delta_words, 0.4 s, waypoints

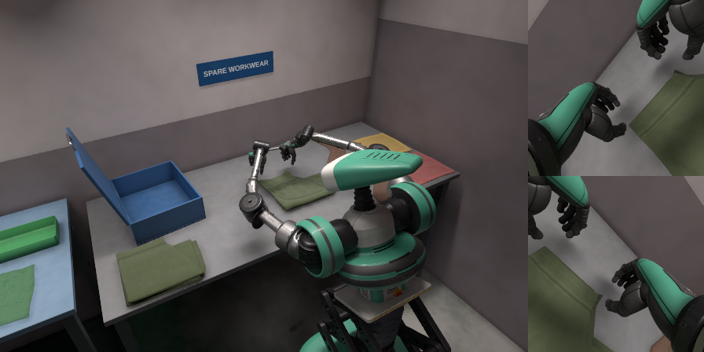R 90 911 1529, -1 100 6, -63 -5 78, 36, tips 15 21 125, 21 72 126, 4 72 126, -12 73 122, -27 75 109. L -55 912 1458, -5 100 5, 17 5 -98, 36, tips 14 -21 124, 21 -72 125, 4 -73 125, -12 -73 122, -28 -75 110. Base. Camera 1003, -2 55 84, 100 4 0

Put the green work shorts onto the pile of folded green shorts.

R right 103 up 6 near 107 tipnear 1 open 29t500485500i500515500m500515500r500515500l500514500 L right 73 up 5 near 128 tipnear 1 open 30t500515500i500485500m500486500r500485500l501486500 B500500500
